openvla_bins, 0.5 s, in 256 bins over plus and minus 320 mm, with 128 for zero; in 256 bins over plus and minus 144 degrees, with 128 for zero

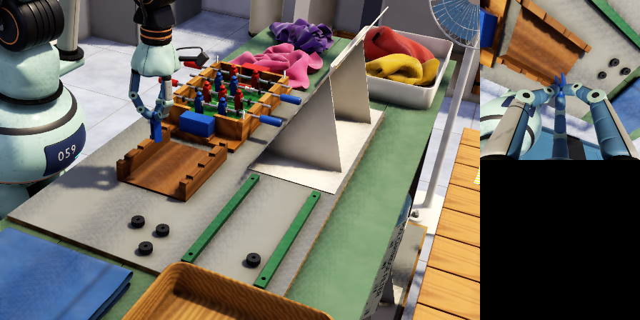R -171 -98 1195, -8 87 50, -37 44 -82, 8, tips 0 -10 146, 11 7 146, -12 7 147. Base. Camera 726, 6 -85 -52

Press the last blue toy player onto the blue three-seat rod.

155 103 172 130 93 107 0 128 128 128 128 128 128 128 128 128 128 128 128
